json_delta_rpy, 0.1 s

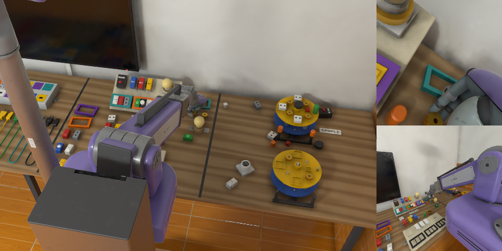R 673 -74 29, 0 0 -100, 98 -20 0, 17, tips 15 30 122, 24 63 123, 6 61 123, -8 30 73, -17 31 64. Base. Camera -623 -305 1312, 68 13 -72, 19 -98 0

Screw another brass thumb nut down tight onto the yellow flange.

{"arm": {"position": {"x": -2.7, "y": -4.3, "z": 23.1}, "rotation": {"roll": 0.0, "pitch": 0.1, "yaw": 1.0}, "grip": 0.02, "index": {"index_x": -0.3, "index_y": -1.0, "index_z": 0.0}, "ring": {"ring_x": 0.1, "ring_y": -0.6, "ring_z": -1.9}, "little": {"little_x": -0.4, "little_y": -0.4, "little_z": -2.3}}}
